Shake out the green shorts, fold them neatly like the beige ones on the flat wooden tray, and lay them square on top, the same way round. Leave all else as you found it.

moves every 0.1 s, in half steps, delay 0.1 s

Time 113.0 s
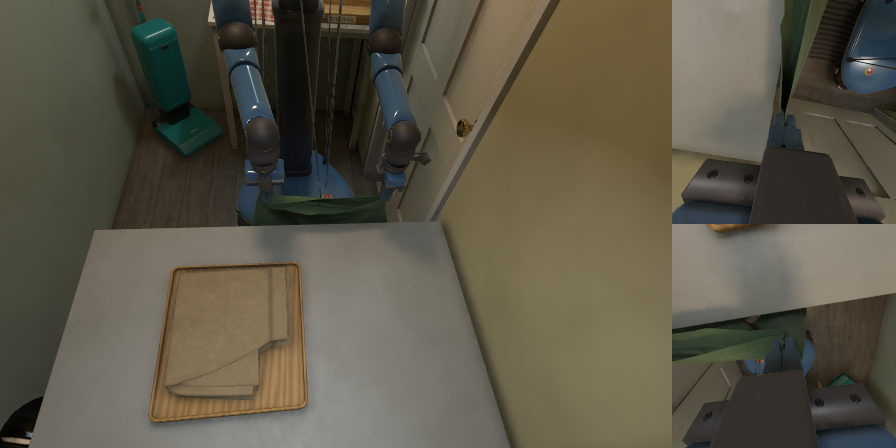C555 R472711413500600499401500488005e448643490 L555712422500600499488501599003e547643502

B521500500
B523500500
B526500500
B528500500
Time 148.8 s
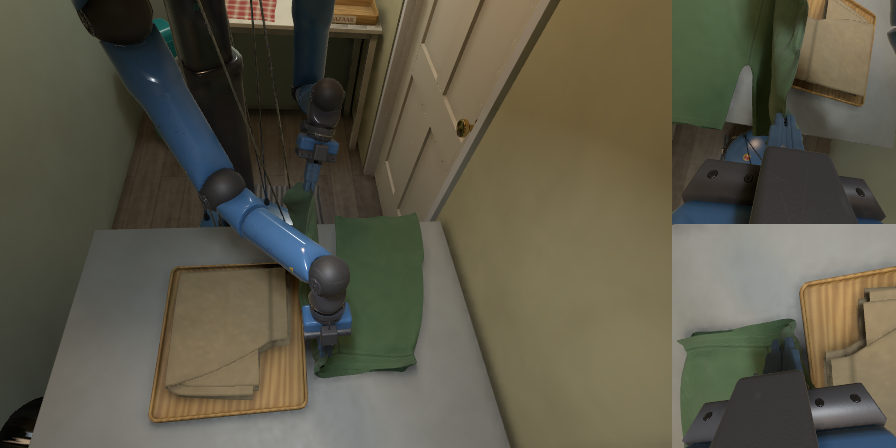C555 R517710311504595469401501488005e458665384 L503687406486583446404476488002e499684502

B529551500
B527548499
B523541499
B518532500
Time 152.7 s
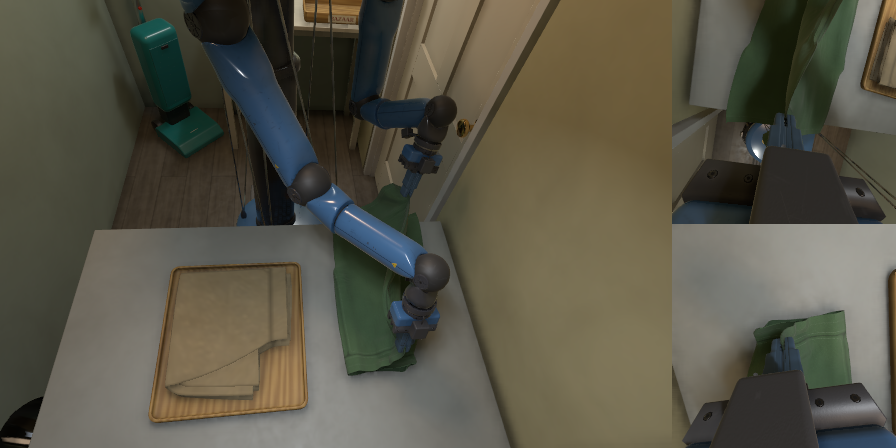C555 R558715316496594466401491488005e500662388 L567697413482591462404476488002e540685493

R512514500498500504500 L533544503511502498500
R510516501497498507500 L530546502512502500500
R510516501496498505500 L530548502512502497500
R509514499496500505500 L527548501511502495500
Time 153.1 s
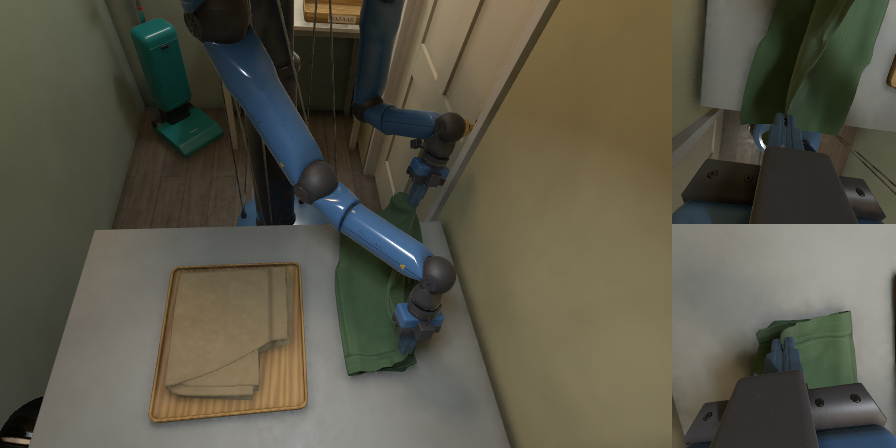C555 R561719316493593464402487487005e504658388 L575708414482594472403478488002e542685489

R507514500496500505500 L523546502509502496500
R510514501496500505500 L518544502509502496500
R507512500 L513538501508500495500
R504508500497500502500 L509528499505500497500
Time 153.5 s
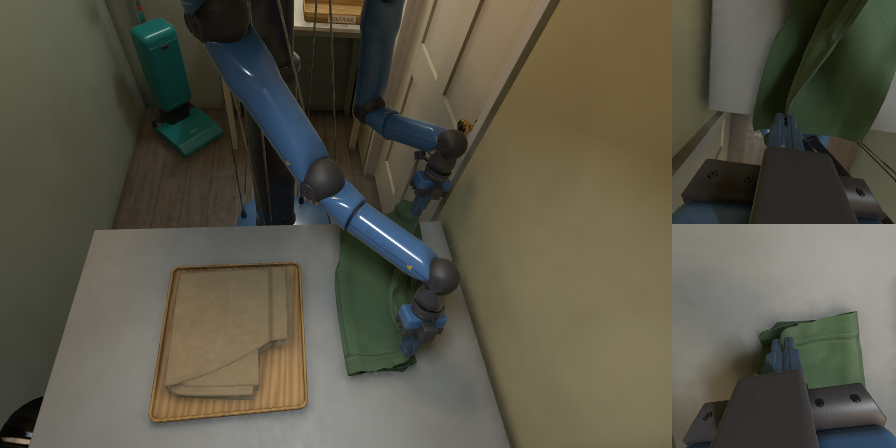C555 R563722316490592462402484487005e506656387 L579717414484596479403482488002e543685488

L503514501
L501504502
hold
hold
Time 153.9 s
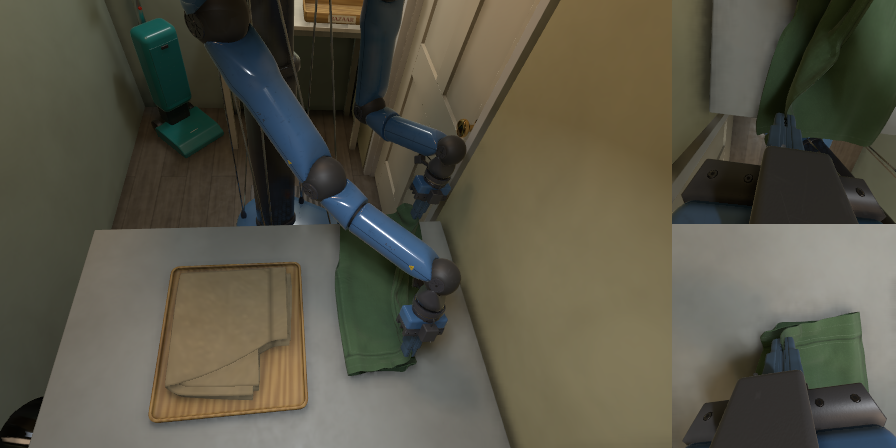C555 R563723316489591461402483488005e507655387 L580720414485597480402483487002e543685488

hold
R500500500
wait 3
R500502500 L503506501502500499500
R503508501 L504516500503502498500
R504510500 L507522500504502495500
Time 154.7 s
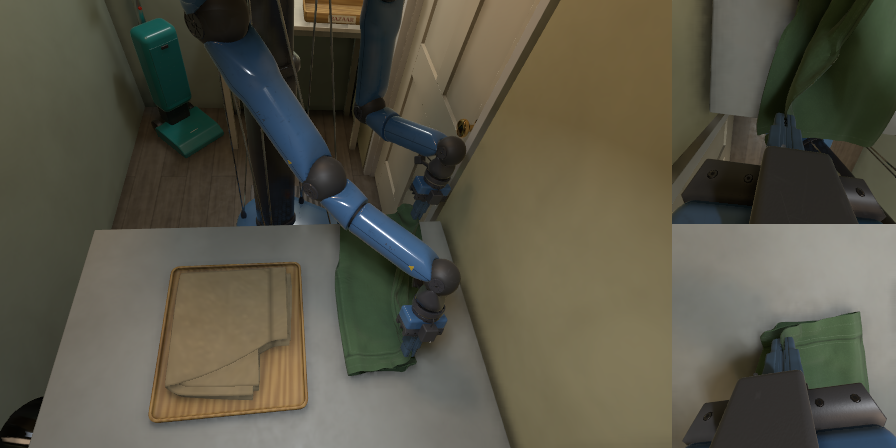C555 R564723316489591460402483488005e508654387 L580722414486597481402483488002e543685488

R503512501 L508524502503500493500
R503512501 L508524502501500494500
R506510501 L507524503504500495500
R506508501 L506522501504500495500
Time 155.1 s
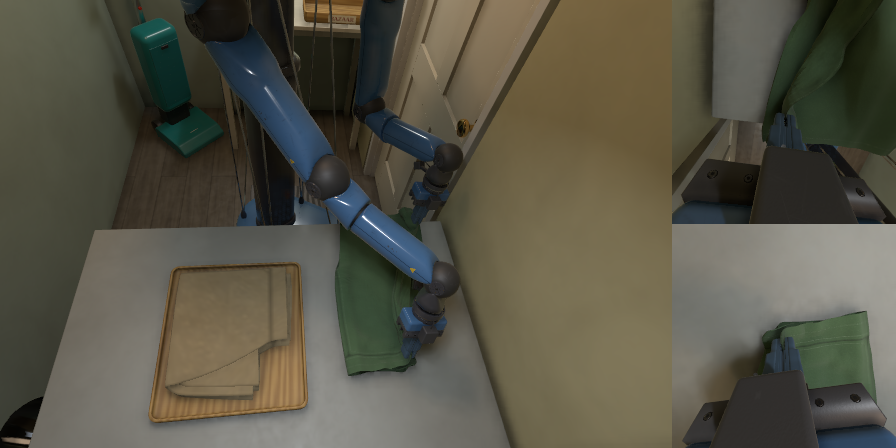C555 R565726316489591460402483488005e510652386 L582728414490598484402488488002e543685488

R503508501 L507518500502500496500
L506510501
R500500500
L498500501
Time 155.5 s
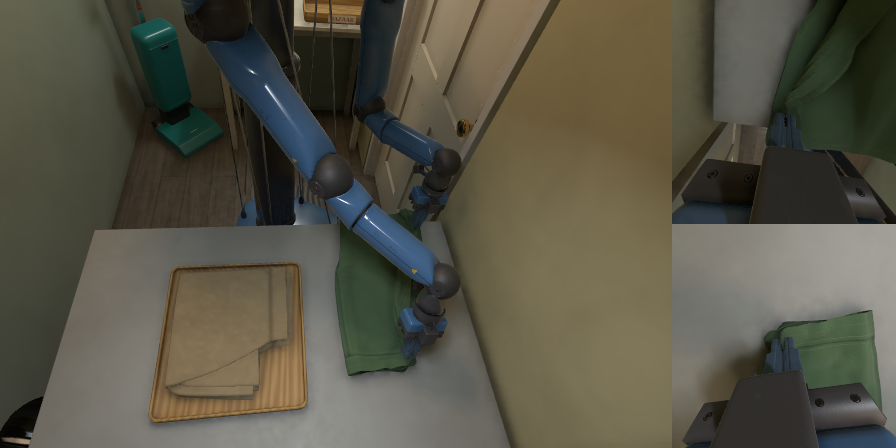C555 R565727316489591460402483488005e510651385 L583730414491598485401489487002e543685488

hold
R500500500
hold
R500498500500500500510 L500500500500500500510
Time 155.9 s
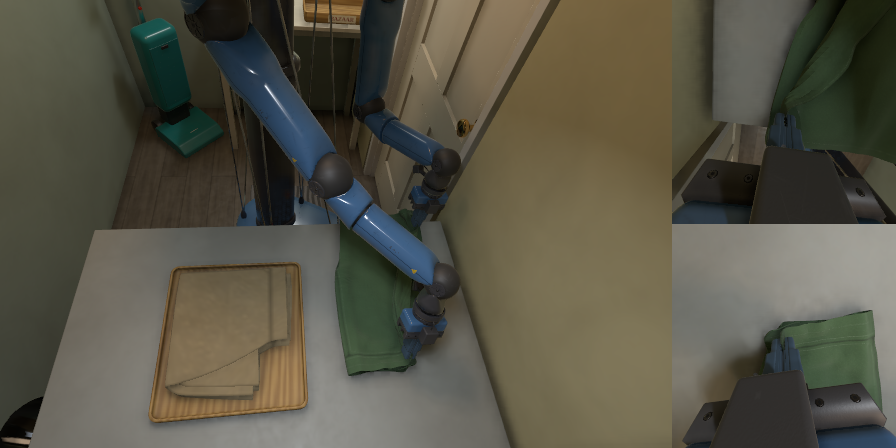C555 R565727316489591460402483488005e510650385 L583730415491598485401489487002e543685488

R501498502500500500506 L502498499500500500507
R501498502501500502519 L502496499500500500516
R503496501
R503496501500500500519 L500498500500500500514
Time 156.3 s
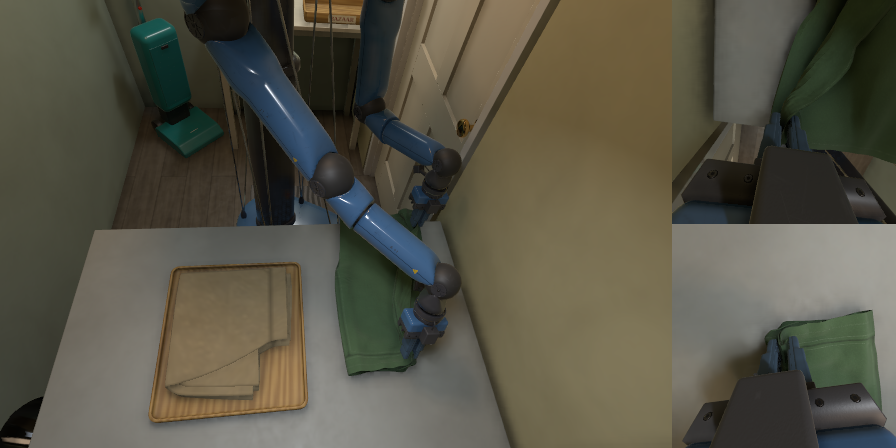C555 R565727316489591461402483487013e511650385 L583730414491598485401489487009e543685488

R501496502
R500496500 L500498500
hold
R500500500
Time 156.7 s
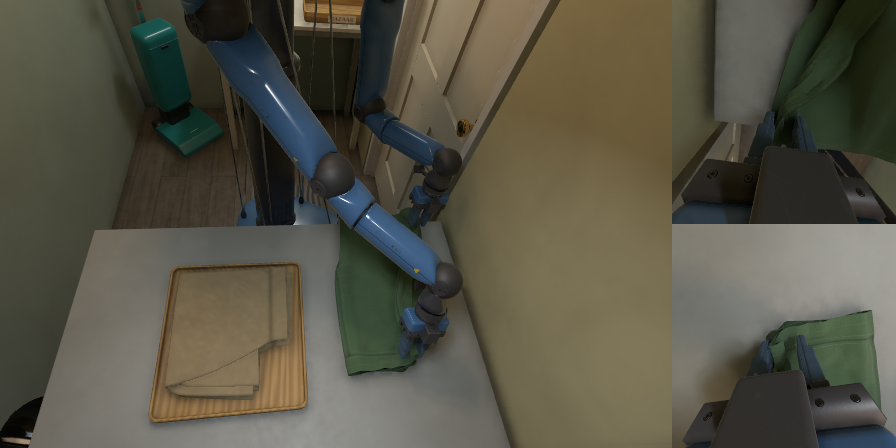C555 R566726316489591461402483487034e511650385 L583730414491598485401489487026e543685488

hold
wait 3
R503488501501500497500 L502490503501500497500
R508478502501500494500 L507480503500500496503
R507470503501500494500 L507472503501500494500
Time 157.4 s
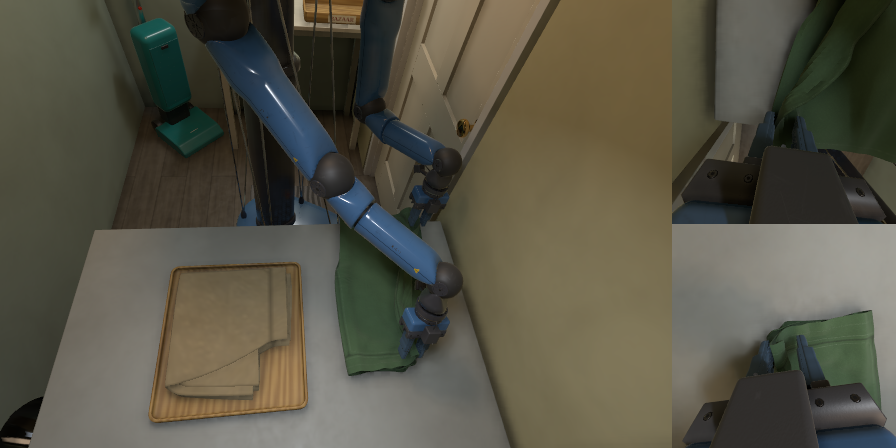C555 R566725316490591461402484487034e511650385 L583729415492599485401490487026e543685488

R505466504501500494500 L505468504500500493507
R502466506503500493500 L500468504500500493500
R498464508503500493500 L497470507498500494504
R496466512503500493500 L494472509498500494500
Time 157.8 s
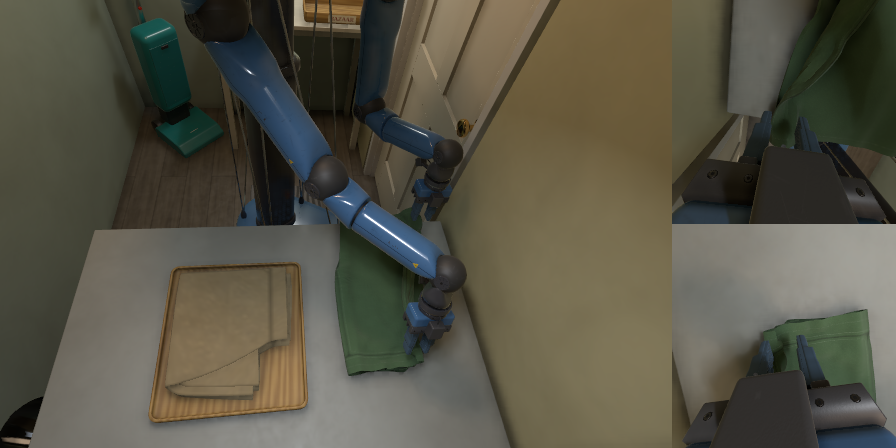C555 R567718317494592462402488487034e508654387 L584722415497599485401495487033e543685488

R494468513505500492500 L490474511498500494503
R492474513 L490476511497500495500
R493480512502500496500 L492482510498500497500
R495488508 L494490506
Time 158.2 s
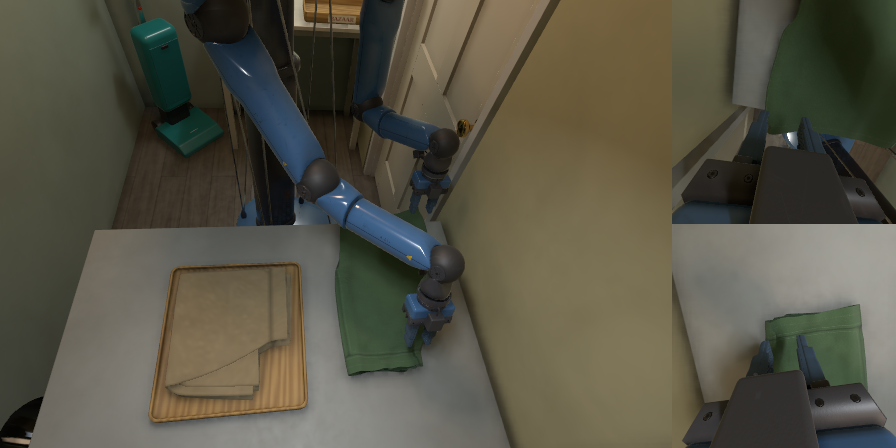C555 R566711320499594465401494487034e503660390 L582716418502599483401500487040e541685491

hold
hold
hold
hold
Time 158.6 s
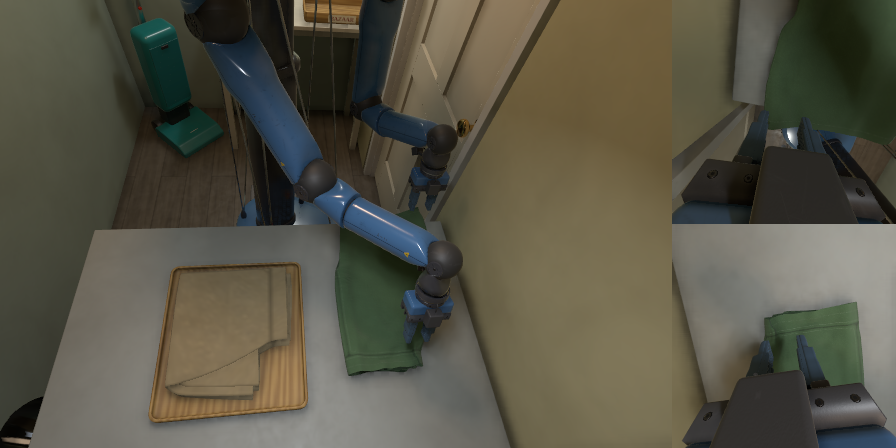C555 R566710320500594465401495487034e503660390 L582715418502599483401500487040e541685491

R495498503498496501500 L499498498497494502500
R489494509496492505503 L498496497495490503500
R484494513494488506500 L496494498493486504500
R483492514493484507504 L493494497490484507503
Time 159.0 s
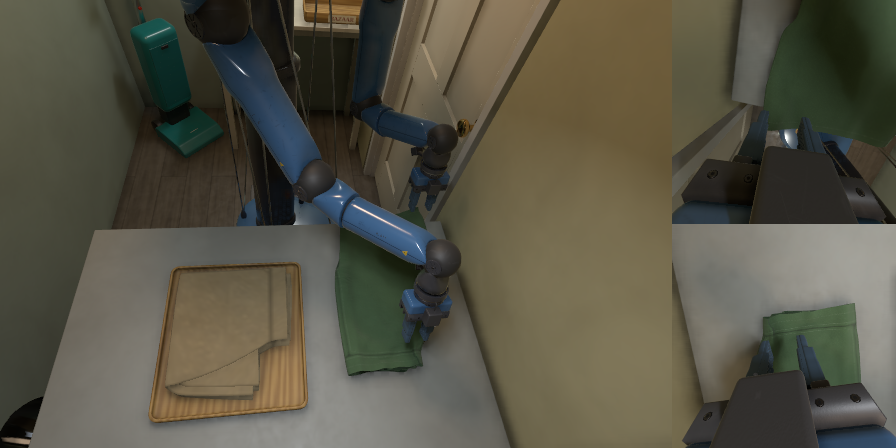C555 R564710321499593464402493484034e502662391 L582715418501598481401498484040e541685492

R479494519490482511500 L492496495489482509500
R478492521489480512506 L493494493488478510500
R475492524489478512500 L495494492488476510500
R473494525490476514500 L495494492486474511500
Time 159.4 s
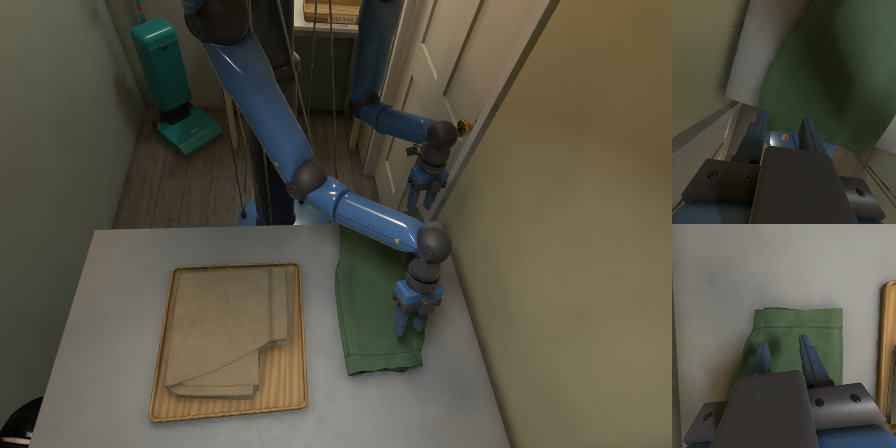C555 R560708326498590456406483470040e496669398 L580714416498596472406489468043e539685494

R474496526490474514500 L495494492485474510500
R477494527487474513504 L495494492485474510503
R478494529487476513500 L495494492484474513500
R479496530487476513500 L496496493486472511500
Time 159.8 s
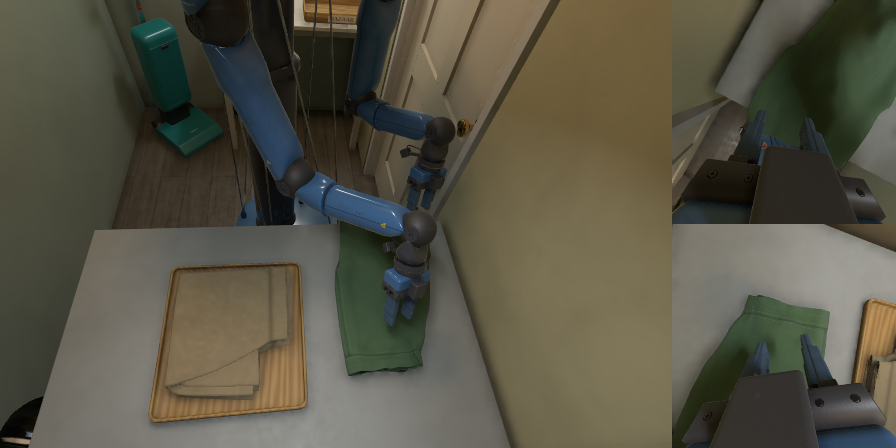C555 R554707332499585448416471454044e489675406 L579712414497592461416477452046e536685498

R479498530488476515500 L497498492486472511500
R482498531490476514504 L497496492486474511500
R485496531489474512500 L499496491485474510500
R486496533487474513500 L499496491485474510504
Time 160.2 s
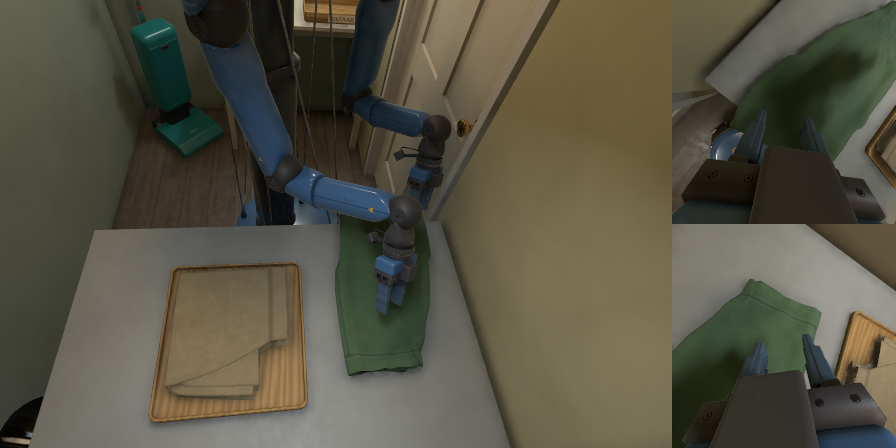C555 R550706338501580441430458442048e481680413 L579712413498587451430464439046e533685502

R487498535487476513500 L500498493486474511500
R488498534489476512504 L503498493486474511505
R491500534490476514500 L503498493484474513500
R493500538488474515500 L502498492483474511500
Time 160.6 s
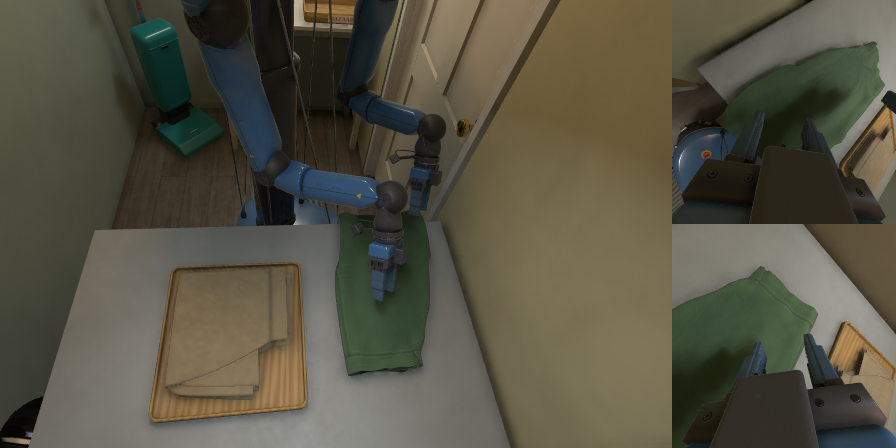C555 R547706345505575435444448436052e475682418 L579711411501582443445453431051e530684505

R492502539487474513500 L502500492485474510500
R492504539489476512500 L503500493486474511500
R493506540489476512500 L505500492486474511500
R493506540487476513503 L506502491486474511504
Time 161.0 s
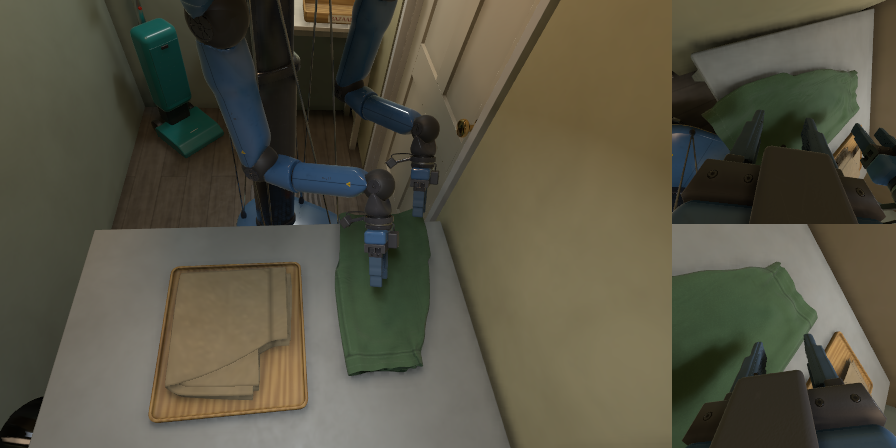C555 R545706355511569429466436432052e465684424 L580711409508574434466439428051e526683510

R494508542487474513500 L506502494486474511500
R494510542489474512505 L506502494485472510505
R495512544490476514500 L506504491485472510500
R495512544488476515505 L506506494486474511506
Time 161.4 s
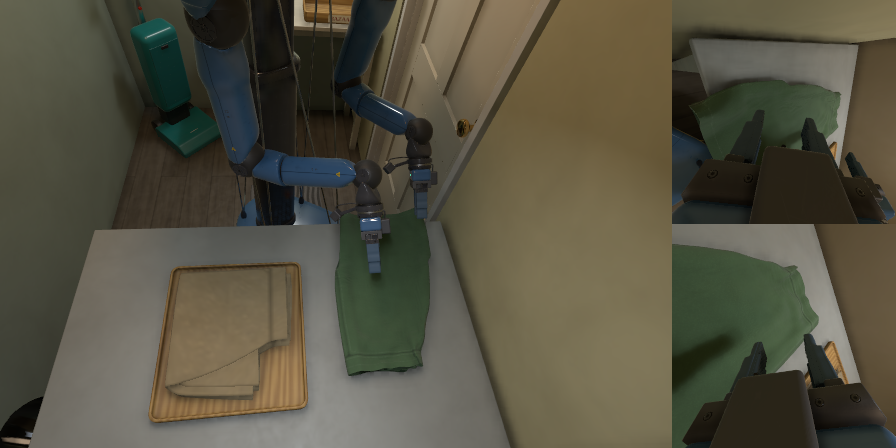C555 R544708364519564426486427433057e456685428 L581712407516567428487429431055e525682514

R494516547487474513500 L507506493486474511500
R494516547489474512500 L509506492486474511500
R495514544490476511500 L508506495485476510500
R497514543490478511500 L507506496487478509500
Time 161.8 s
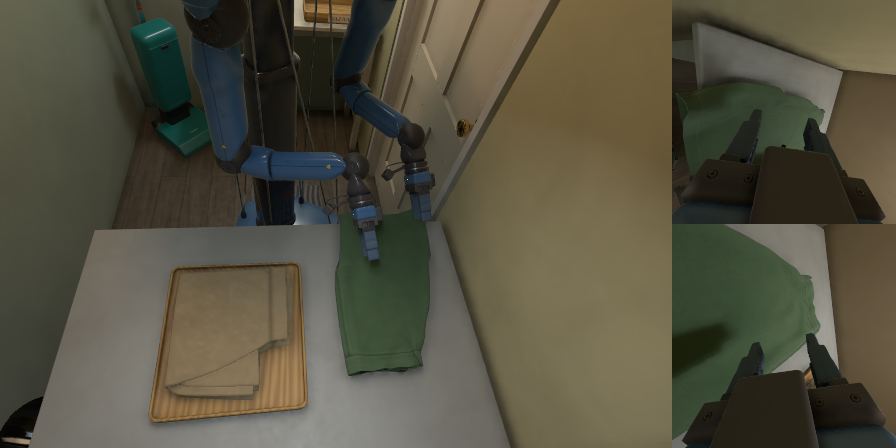C555 R543711373526560424504421439057e449685429 L583713406524562426504423437057e524681516

R496514538490482511503 L507506496489480509500
R497512533492484510500 L507506496491482508503
R500510526494486506500 L508504497492486505500
R499508520496490505500 L505502497493490504500
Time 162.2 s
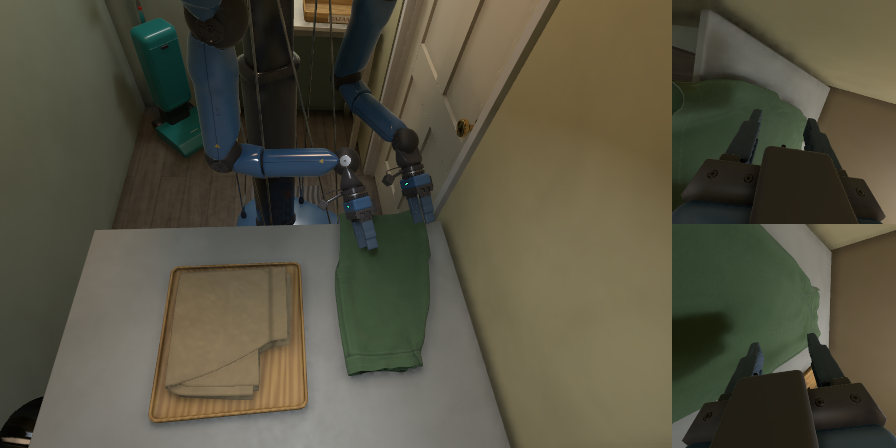C555 R542714382532557424519418446060e443685429 L584715405532557425519418446057e525681518

R498504511498494504500 L502502499497494502500
hold
hold
hold
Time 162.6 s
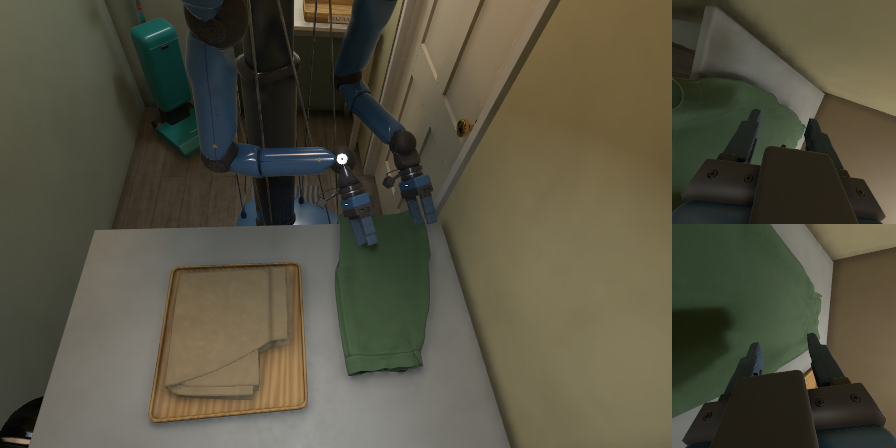C555 R542715384535556425524417449060e441684428 L585715405535556424523417449060e525681519

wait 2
B499502499
B494505495
B488511489
B481517483
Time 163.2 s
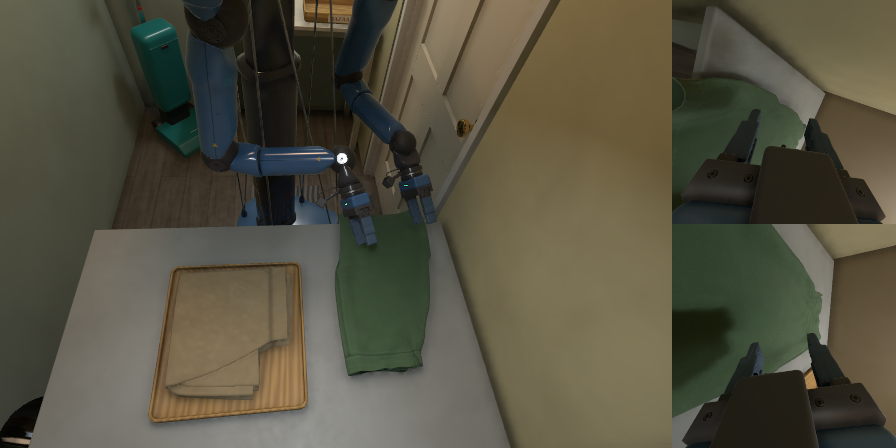C555 R541715385534556425523417449060e441684430 L584715405534556424523417449060e526680520

B476522477
B471526473
R500498504 B468530470
B466532468
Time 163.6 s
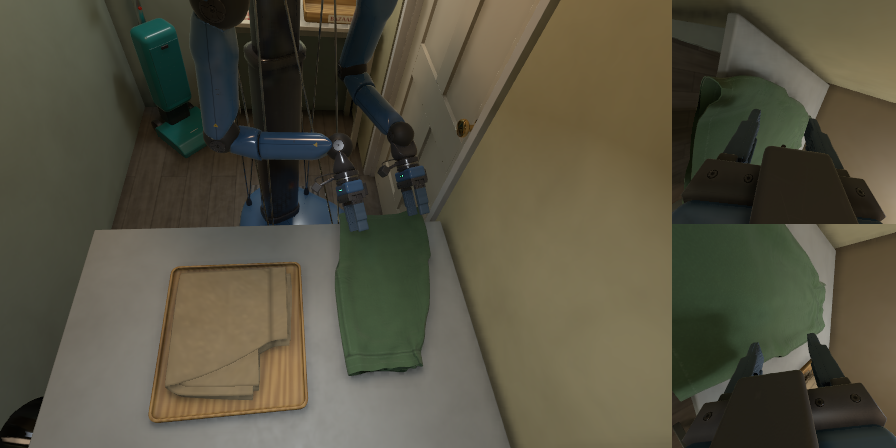C555 R536715397529556422519417447060e440684446 L580715414528556422519417448060e530681530

B465533466
B465533466
B465533467
B467531468
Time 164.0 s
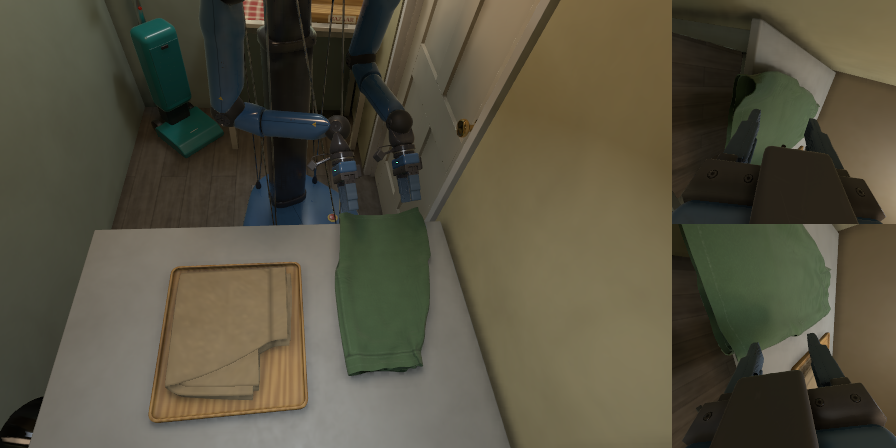C555 R530715414520556420514417446060e440684472 L576715425520556419513417446060e538681547

B470528471
B474524475
B479520480
B484515484
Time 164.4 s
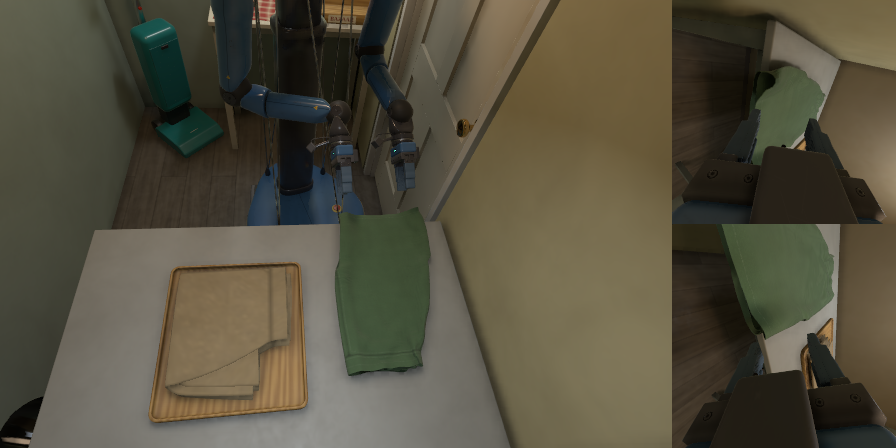C555 R527715429513556418509417445060e442684498 L574715436512555418508417445060e548680562

B490509490
hold
hold
hold
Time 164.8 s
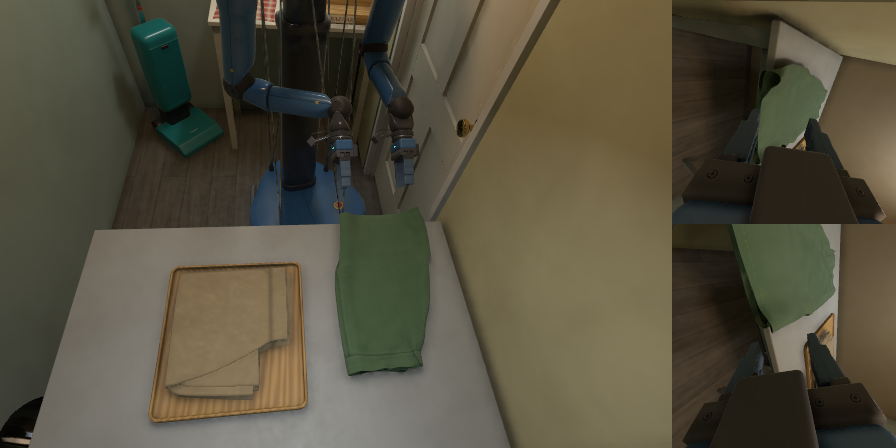C555 R526715432511556418508417445060e443684503 L573715438511555418507417445060e550680564

hold
hold
hold
hold
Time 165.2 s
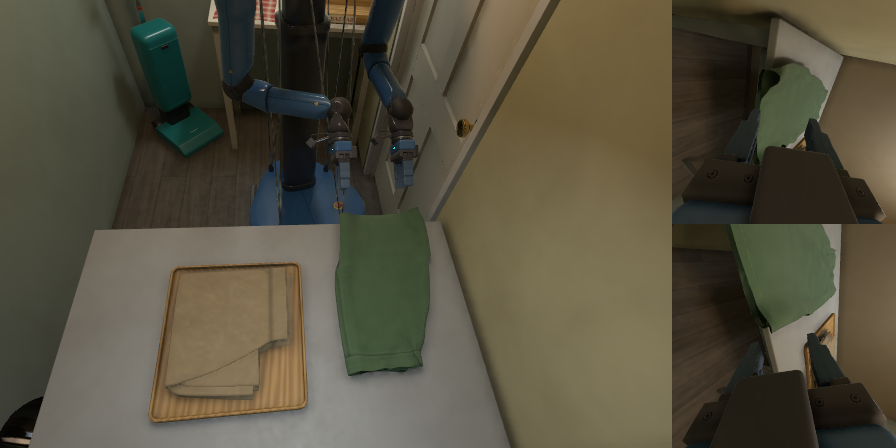C555 R526715431511556418508417444060e443684502 L573715438511556418507417445060e549681564

hold
hold
R502512499500500500503 L502510499500500500503
R507524500497500499509 L506522498498500501509
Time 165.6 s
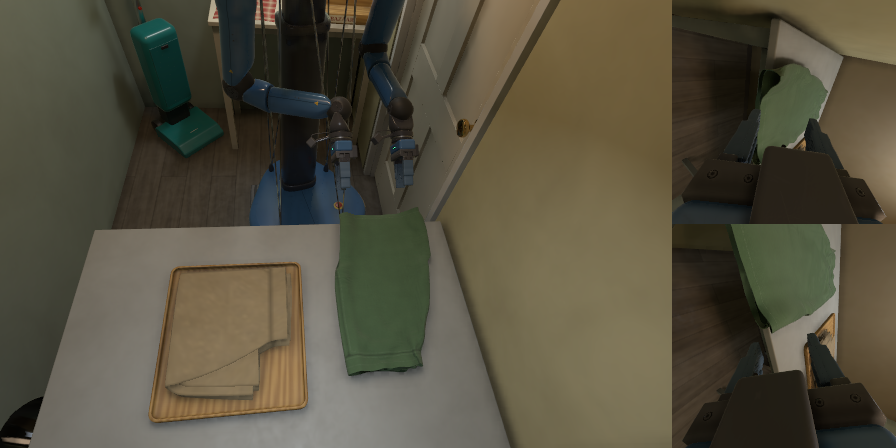C555 R526715431511556418508417444060e443684503 L573715438511556418507417445060e549681564

R512532500 L509532496497500499500
R513538501497500499509 L510540493497500499511
R512544500497502499500 L509544492497500499500
R511544495497502499500 L510544489497500499500
